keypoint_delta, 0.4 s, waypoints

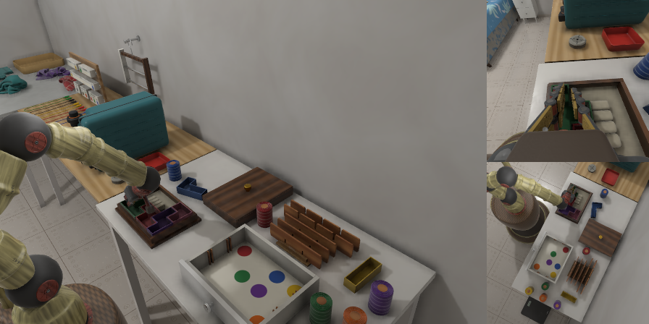R -473 827 1117, -47 68 56, 77 1 64, 14. Base. Camera 880, -3 52 85, 100 6 0

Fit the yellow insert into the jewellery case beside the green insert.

R510433493498501499508501506 B500500500
